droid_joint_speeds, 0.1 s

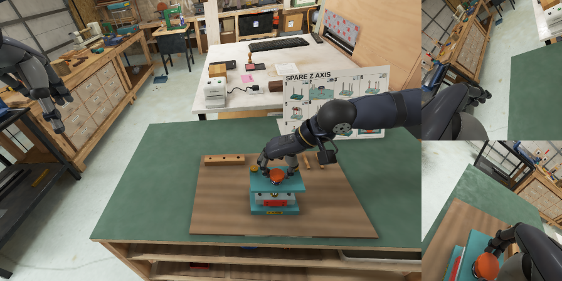R joints 48 61 -72 117 55 -45 15, 461 -181 187, 0 0 -100, 72 70 0, 35, tips 15 19 124, 24 69 125, 6 69 125, -10 42 56, -22 42 51. L joints 85 45 -56 102 62 -96 46, 584 222 497, 0 0 -100, -100 0 0, 96, tips 15 12 123, 21 -106 124, 4 -106 125, -13 -107 122, -28 -104 102. Torso joints 907. Base. Camera 188 97 646, 72 -26 -64, -44 -89 -13

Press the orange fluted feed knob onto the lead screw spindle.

[-0.05, -0.02, -0.02, -0.04, -0.06, 0.05, 0.00, 0.79, 0.005, 0.013, -0.008, 0.000, 0.000, 0.000, 0.000, 0.000, 0.000, 0.000, 0.000, 0.000, 0.000, 0.000, 0.000, 0.00, 0.00, 0.00, -0.01, 0.00, 0.00, 0.00, 0.00, 0.000, 0.000, 0.000, 0.000, 0.000, 0.000, 0.000, 0.000, 0.000, 0.000, 0.000, 0.000, 0.000, 0.000, 0.000, 0.000, 0.000, 0.000, 0.00]
